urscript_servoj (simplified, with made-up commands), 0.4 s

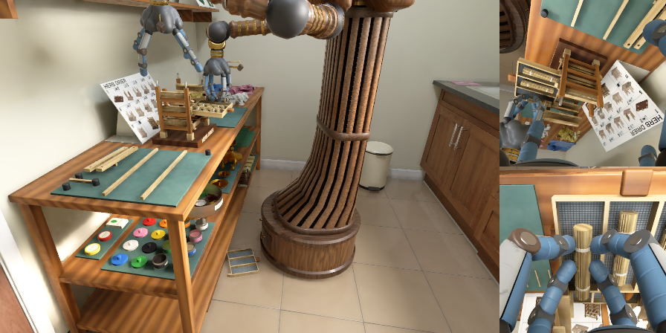R joints 18 84 -91 114 82 -92 64, 530 76 986, 4 -2 -100, 84 54 3, 28, tips 0 -25 178, 24 1 177, 1 23 178, -24 -1 177. L joints 66 90 -71 96 103 -98 -91, 674 405 1181, 5 -25 -97, 56 81 -18, 180, tips 0 100 179, 146 0 157, 0 -99 179, -145 0 158. Torso joints 334. Base. Camera 427 1475 1302, -3 -90 -44, -100 4 0
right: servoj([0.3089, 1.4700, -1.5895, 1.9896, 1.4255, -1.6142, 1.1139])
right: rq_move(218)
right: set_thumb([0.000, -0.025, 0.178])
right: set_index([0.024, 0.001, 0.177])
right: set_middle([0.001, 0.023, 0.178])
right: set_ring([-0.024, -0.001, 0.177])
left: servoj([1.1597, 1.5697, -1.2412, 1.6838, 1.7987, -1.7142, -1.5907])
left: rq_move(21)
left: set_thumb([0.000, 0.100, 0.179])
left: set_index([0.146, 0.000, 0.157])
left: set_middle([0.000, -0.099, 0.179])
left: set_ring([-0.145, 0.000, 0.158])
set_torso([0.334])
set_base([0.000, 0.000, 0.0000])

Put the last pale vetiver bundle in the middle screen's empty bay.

right: servoj([0.3128, 1.4611, -1.6246, 2.0062, 1.3896, -1.5878, 1.1267])
right: rq_move(238)
right: set_thumb([0.000, -0.017, 0.175])
right: set_index([0.017, -0.006, 0.174])
right: set_middle([-0.005, 0.014, 0.173])
right: set_ring([-0.016, 0.005, 0.173])
left: servoj([1.1592, 1.5689, -1.2422, 1.6841, 1.7977, -1.7135, -1.5906])
left: rq_move(20)
left: set_middle([0.000, -0.100, 0.179])
left: set_ring([-0.146, 0.000, 0.158])
set_base([0.000, 0.000, -0.0002])
